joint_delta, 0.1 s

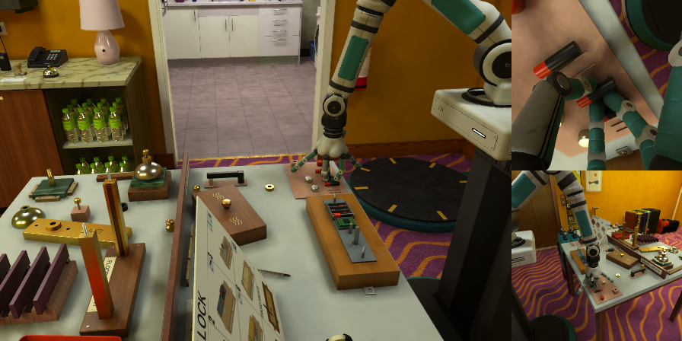R joints 21 43 122 0 15 -111, 446 -150 15, 0 0 -100, 0 100 0, 15, tips 0 -15 147, 111 -36 131, 9 13 147, -10 13 147, -113 -37 129. Torso joints 775. Base. Camera 810 996 662, -9 -88 -47, -99 11 -1

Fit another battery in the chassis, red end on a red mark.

R500505499502497499485t500503498i501500498m499498498r502498498l500500501 B500500500
